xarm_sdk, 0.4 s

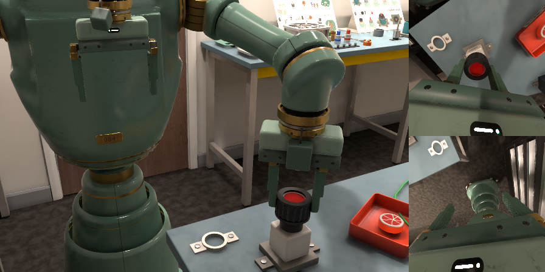R 348 19 239, 0 0 -100, 0 -100 0, 110. L 573 251 111, -1 1 -100, 50 86 0, 52. Camera 1022 -23 453, -87 26 -42, 28 96 0
right.set_servo_cartesian([348.3, 19.3, 238.6, 180.0, 0.0, 0.0])
right.set_gripper_position(850)
left.set_servo_cartesian([573.5, 251.1, 110.9, 179.9, -0.5, 149.7])
left.set_gripper_position(402)

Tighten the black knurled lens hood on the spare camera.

right.set_servo_cartesian([348.3, 19.3, 238.5, 180.0, 0.0, 0.0])
left.set_servo_cartesian([573.2, 250.6, 111.3, 179.9, -0.4, 146.5])
left.set_gripper_position(591)
